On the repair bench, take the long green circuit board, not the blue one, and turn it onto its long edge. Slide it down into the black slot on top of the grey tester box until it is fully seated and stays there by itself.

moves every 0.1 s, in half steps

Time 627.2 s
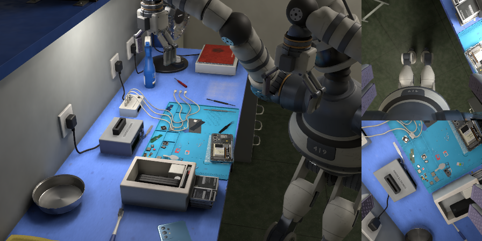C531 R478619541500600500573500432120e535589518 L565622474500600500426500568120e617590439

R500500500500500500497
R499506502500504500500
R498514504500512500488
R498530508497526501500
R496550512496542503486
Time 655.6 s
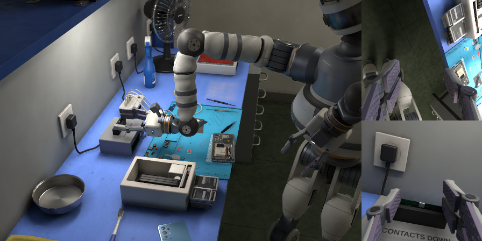C531 R448677545403502523522479595057e506610548 L570650453462588528430453554060e653571431

R497508501
R497504501501500494510
R497502501500500496508
hold
hold
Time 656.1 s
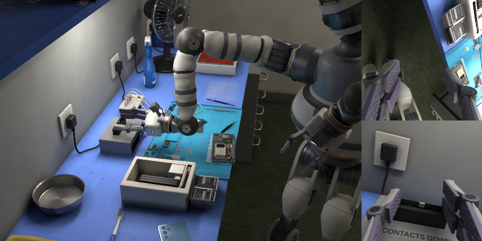C531 R448677545403504523521479595058e506609549 L570650453462588528430453554060e653571431

hold
hold
R500500500500500496500
R496492498497500480500
R493482496493500462500e522420536
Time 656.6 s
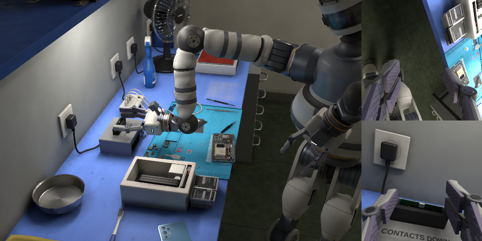C531 R447676545403509522520478596066e507606550 L570650453462588528430453554060e653571431

R490482488489500452500
R489488478489500447500
R485496472490500445500
R485496472489500447500
R491500475488500449500
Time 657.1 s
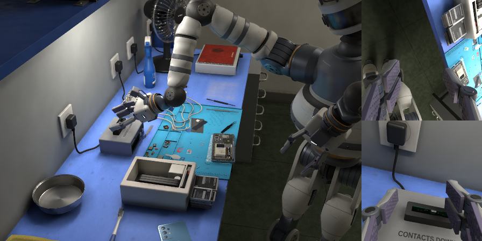C531 R444674540417552520511481597066e514588559 L570650453462588528430453554060e653571431

R494502477488500453500
R497504485491500470500
hold
hold
hold
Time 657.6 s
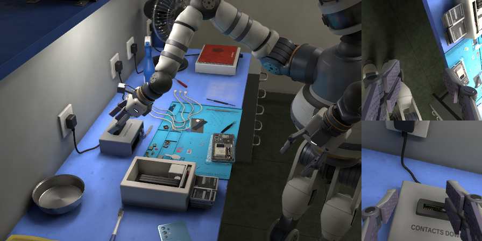C531 R443674537431570516507485599066e517584559 L570650453462588528430453554060e653571431

hold
R500508500
R501516498
R501522498
R500526500
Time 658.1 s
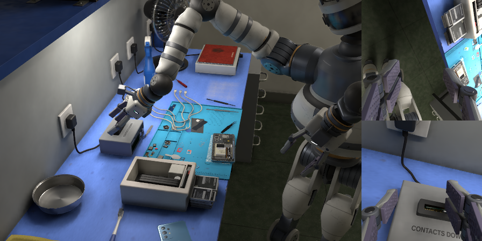C531 R443675537430569517507484598067e516585558 L570650453462588528430453554060e653571431

R500530500499500497500
R503536499
R503540499
R504544497
hold
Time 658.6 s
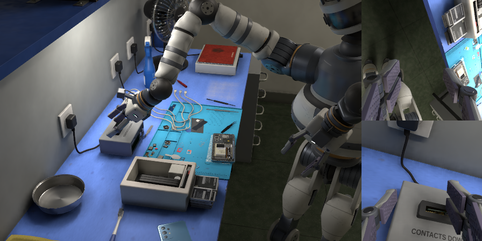C531 R442676536428567519506479598068e515587555 L570650453462588528430453554060e652571431

hold
R507538499
hold
hold
R506524501
R504512505
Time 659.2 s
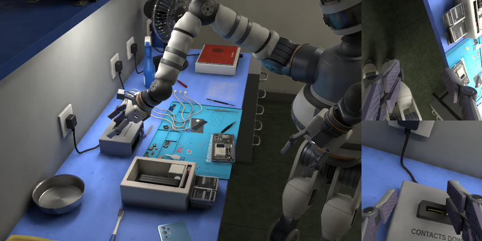C531 R442677536429567520506478597068e515587554 L570650453462588528430453554060e652571431

R503498506
R502486505
R504482505
R504482500
R507494499
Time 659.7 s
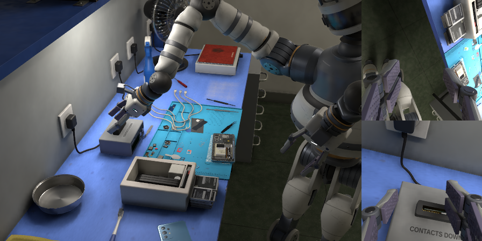C531 R443673537430570516507484598066e517584559 L570649453462588528430453554060e653571431

R510502498
R510504498e504494493
R507504499
R504504500
hold
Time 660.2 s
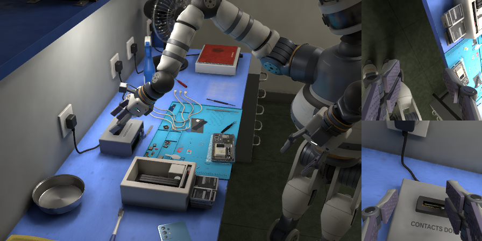C531 R444673537430570516507484599066e518583558 L570649453462588528430453554060e653571431

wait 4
R500504500
hold
R500504500
hold
hold
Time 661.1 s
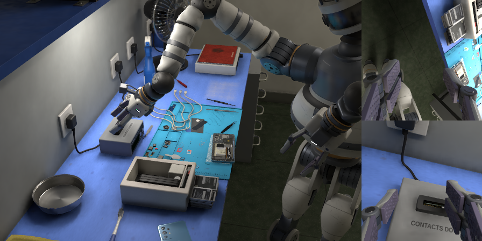C531 R444674537430570516507484599066e517583558 L570650453462588528430453554060e653571431

hold
R502504501
R503506499
R500508500
R497506501
R495506502
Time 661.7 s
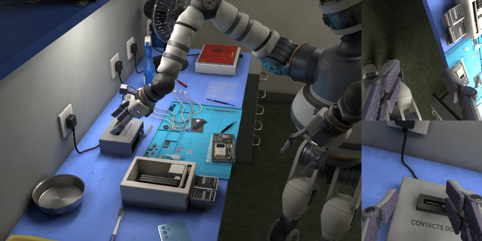C531 R445674537430570516507484598066e517584558 L570650453462588528430453554060e653571431

R492506503
R492504503
hold
R493502501
R493502501
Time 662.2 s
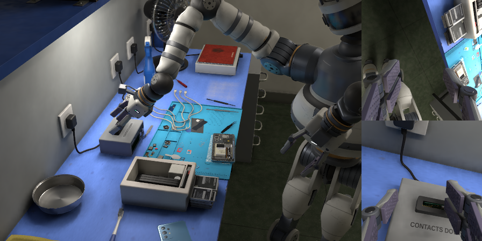C531 R444674537431570517508484598066e517584558 L570650453462588528430453554060e653571431

R493500501
hold
hold
hold
R497500501
R497498501
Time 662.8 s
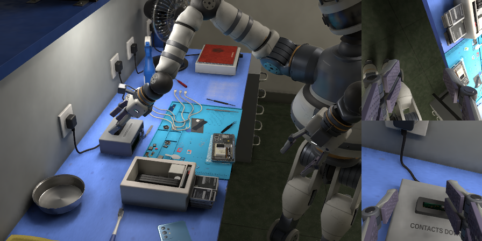C531 R444674537431570517507484598066e517584558 L570650453462588528430453554060e653571431

hold
hold
R498502499
R498504499
R498506499
R500510500
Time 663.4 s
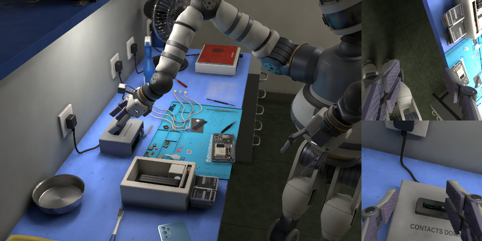C531 R443674537430570517507484598066e517584558 L570650453462588528430453554060e653571431

R500512500
R498514499
R497514501
R497516501
R497518501
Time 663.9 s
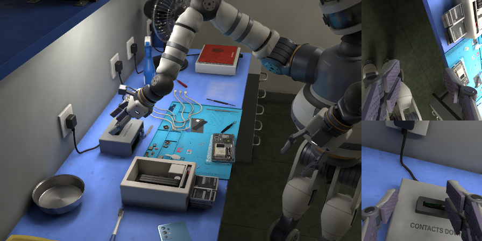C531 R444675537430569518508483598067e517584557 L570650453462588528430453554060e653571431

R497518501
hold
hold
hold
R496506500
R496498500
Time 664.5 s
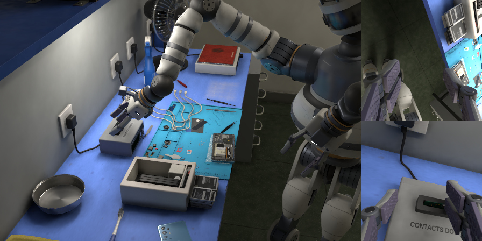C531 R444675537431570518508483598066e516585557 L570650453462588528430453554060e653571431

R495494502
R495492502
R495494502
R496498500
hold
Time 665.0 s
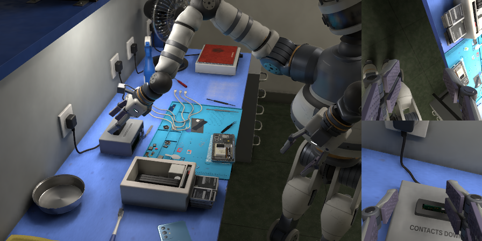C531 R443674537431570516507484598066e517584558 L570650453462588528430453554060e653571431

hold
R500502500
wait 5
R500500500
hold
hold
R500502500
R500504500
R502508501
R502508501
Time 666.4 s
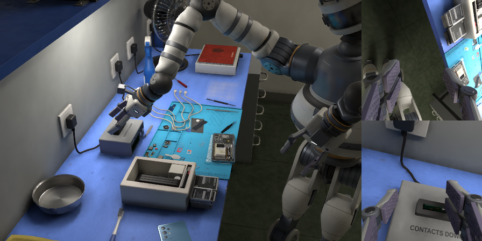C531 R443674537430570516507484598066e517584558 L570650453462588528430453554060e653571431

R503512499
R503514499
R503516499
R503518499
R502520501
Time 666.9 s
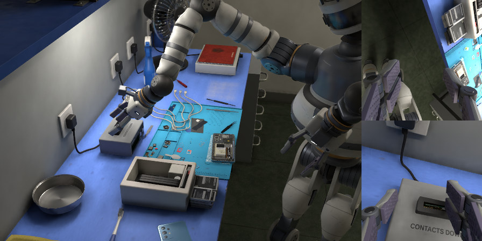C531 R444675537430569517507482598067e516585557 L570650453462588528430453554060e653571431

R502520501
R500520500
R500518500
R500518500
R499520502
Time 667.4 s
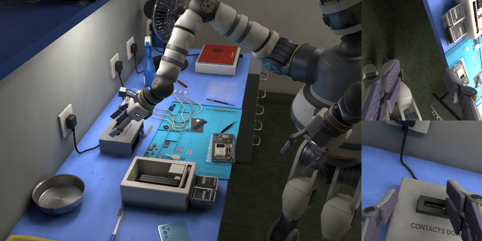C531 R444676537430569518507482598067e516585557 L570650453462588528430453554060e653571431

R499522502
R499526502
hold
hold
R498524499
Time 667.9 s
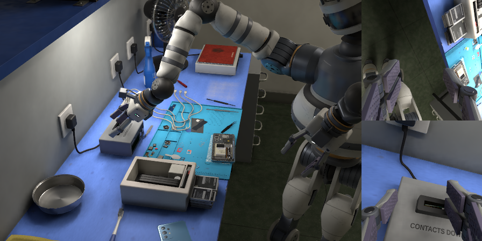C531 R444677537429568519507481598067e515586556 L570650453462588528430453554060e652571431

R496524500
R494526499
R494528499
hold
hold
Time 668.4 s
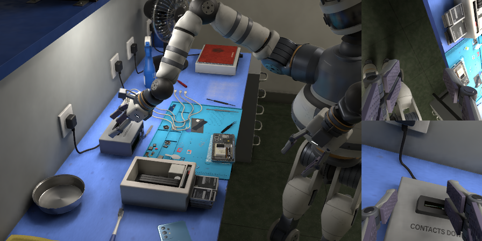C531 R443677537430568520508480598067e515586555 L570650453462588528430453554060e653571431

R496512498
R500494500488498496511
R505472507
R515454515493500501531
R528450524
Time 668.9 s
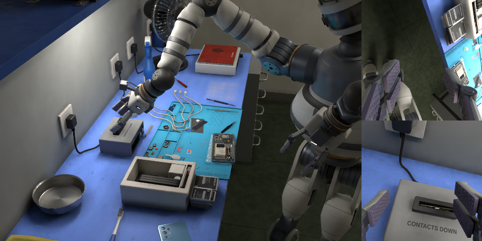C531 R446670539430570516507484599097e518582560 L570649453462588528430453554060e653571431

R534462531498500499521
R531474532e531468527
R526480527e529470506
R517488515
hold
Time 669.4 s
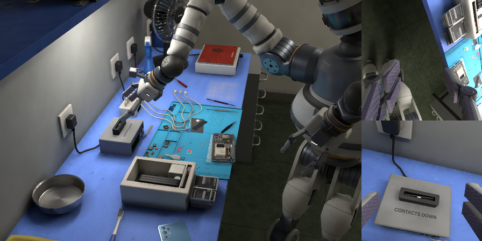C531 R452664544430570515507485599108e526574566 L570650453462588528430453554060e653571431

hold
hold
hold
hold
hold
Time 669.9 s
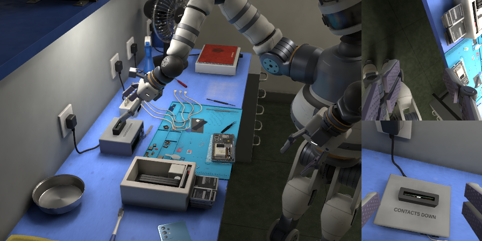C531 R452664545431570515507485599108e526574565 L570650453462588528430453554060e653571431

hold
hold
hold
hold
hold
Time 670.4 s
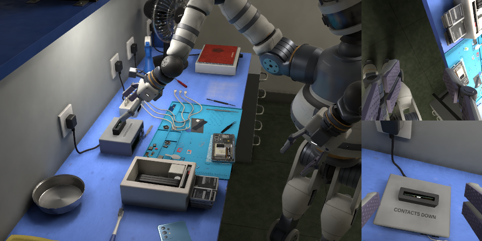C531 R452664545431570516507485599108e526574565 L570650453462588528430453554060e653571431

done
